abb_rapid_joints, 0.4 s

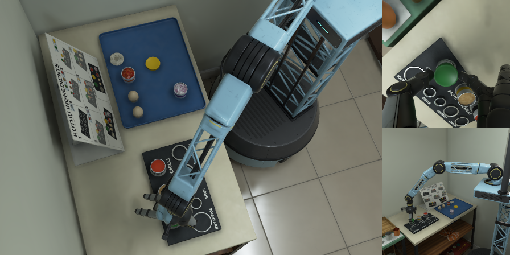R joints -21 81 1 59 -1 38 81, 838 303 74, 2 1 -100, 52 -85 0, 55, tips 0 -41 176, 30 121 160, 0 38 178, -30 117 163. Torso joints 826. Camera 1029 518 1702, -25 -26 -93, -81 59 6
MoveAbsJ [-20.8,81.3,0.8,59.1,-1.2,38.1,80.6], vmax, fine, tool0;
g_MoveTo 55.2;
Set_thumb [0.0,-40.6,175.6];
Set_index [30.3,121.3,160.1];
Set_middle [0.0,37.9,177.5];
Set_ring [-30.3,117.3,163.3];
Set_torso [825.8];

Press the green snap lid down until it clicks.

MoveAbsJ [-20.9,80.6,0.8,59.8,-1.2,38.2,80.6], vmax, fine, tool0;
g_MoveTo 40.2;
Set_thumb [0.0,-34.9,174.6];
Set_index [30.3,109.0,168.9];
Set_middle [0.0,29.4,176.7];
Set_ring [-30.3,109.4,169.1];
